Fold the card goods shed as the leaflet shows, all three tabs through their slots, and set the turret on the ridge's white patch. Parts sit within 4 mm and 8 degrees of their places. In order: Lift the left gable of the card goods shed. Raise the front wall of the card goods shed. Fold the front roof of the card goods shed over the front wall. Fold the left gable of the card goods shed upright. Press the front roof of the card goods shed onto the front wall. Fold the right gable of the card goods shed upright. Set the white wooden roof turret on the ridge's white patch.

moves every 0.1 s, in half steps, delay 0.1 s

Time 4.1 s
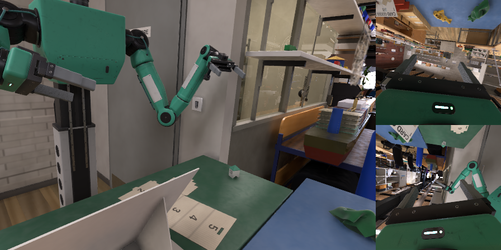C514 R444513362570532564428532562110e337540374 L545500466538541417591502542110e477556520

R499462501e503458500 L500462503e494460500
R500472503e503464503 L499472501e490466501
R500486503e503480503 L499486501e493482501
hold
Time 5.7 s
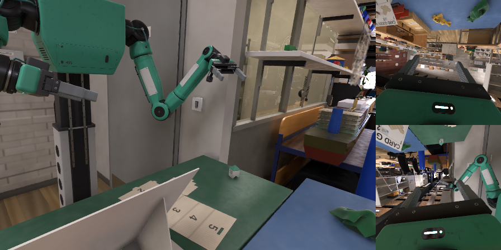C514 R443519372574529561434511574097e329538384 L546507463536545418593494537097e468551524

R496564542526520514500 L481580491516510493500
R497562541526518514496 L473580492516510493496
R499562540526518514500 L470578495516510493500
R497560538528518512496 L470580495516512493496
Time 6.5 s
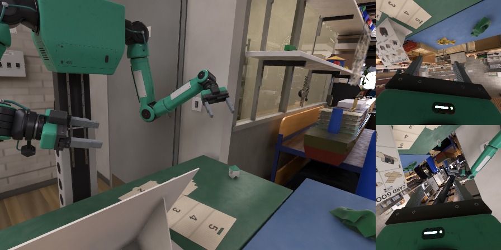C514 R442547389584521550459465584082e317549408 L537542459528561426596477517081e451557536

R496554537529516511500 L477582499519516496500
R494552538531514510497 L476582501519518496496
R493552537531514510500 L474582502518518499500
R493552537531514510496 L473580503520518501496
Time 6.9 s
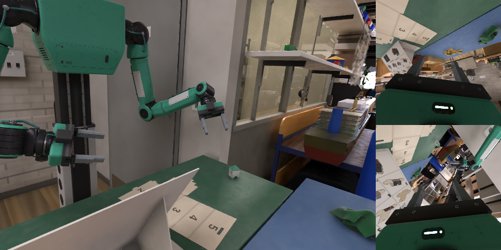C514 R442559396588517545472443577075e314553421 L533561458521570432596473502073e449557542

R493548537532512508500 L470576506520520501500
R492548535534510510497 L467576509521520502497
R492546535534510510500 L467572512520520504500
R492544535534510507497 L466566513520522504500
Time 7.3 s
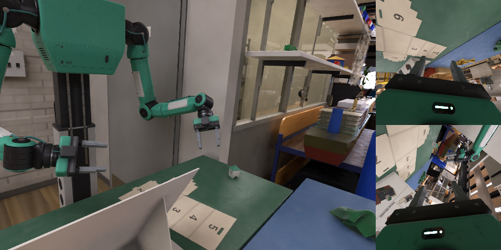C514 R441570404590513541483424562068e312554432 L527579459511580441595475484066e449556546

R492542535534508507500e506504544 L464560517520522506500
R493540534534506507500e506504538 L465556519521522508496
R492538532534506507500e504502534 L465552521519522509500
R490534531535504508496e503502530 L464546523518522508500
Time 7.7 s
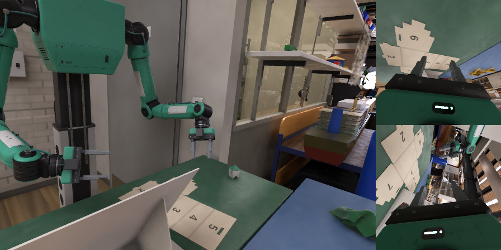C514 R439580411592508538491409541065e313555441 L519593462499588453592483465062e451555549

R492530529534504507500e505502526 L464542526517520509500
R491530528534504507500e504502521 L467542526517518509500
R492534521531502507500e509502516 L474544522512516508500
R495542513527502505500e517504509 L480546516508512506500
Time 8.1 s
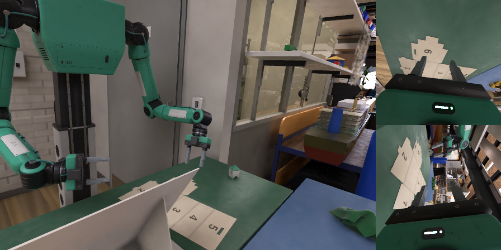C514 R438587417593503536497401516061e313555447 L512603468486593466587494450062e453554551

R498540507520502504500 L485538511507508504500
R498534504513500502500 L493526507
R499520501 L497514503
R497508500 L496504501500502500500
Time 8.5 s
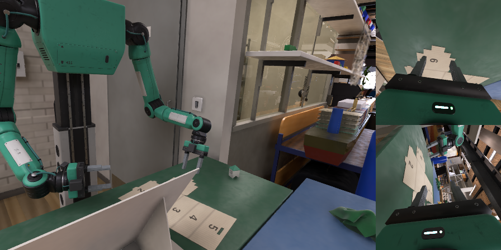C514 R438596419593500536500400500061e317556448 L509611470481594471583500445062e454554551

hold
L499498501
hold
hold
hold
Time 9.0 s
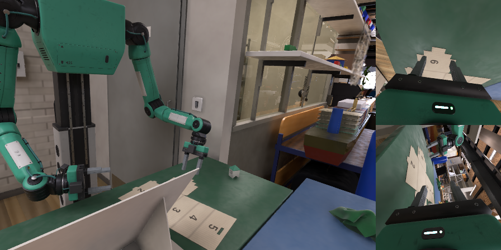C514 R438597419593500536500400500061e317556448 L509612470481594472583500444062e454554551

hold
hold
R496498501 L497496500
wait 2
L496500501
L497506503
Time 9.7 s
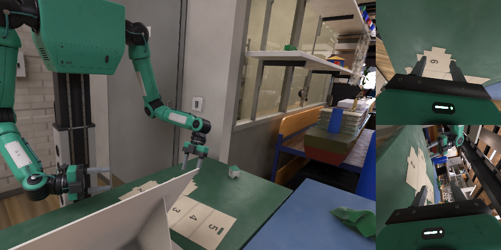C514 R437597419593500536500400500061e317556448 L509612470481594472583500444062e454554551

L497516503
L494526503500498500500
L494532503
L497530503
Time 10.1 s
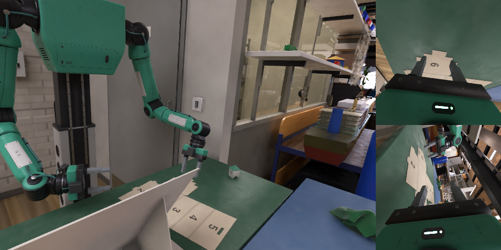C514 R437597419593500536500400500061e317556448 L508616471481594471583500444062e453554551

L499522501
L499516501
L499510501
hold
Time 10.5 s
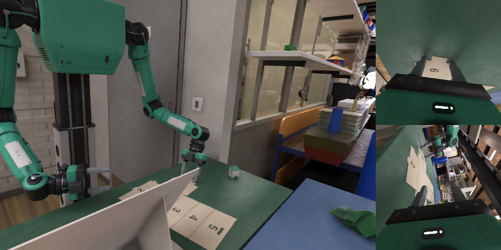C514 R437597419593500536500400500061e317556448 L508622471481594471583500444062e453555550

L499502501500500500497
L499502501500500500472
hold
hold
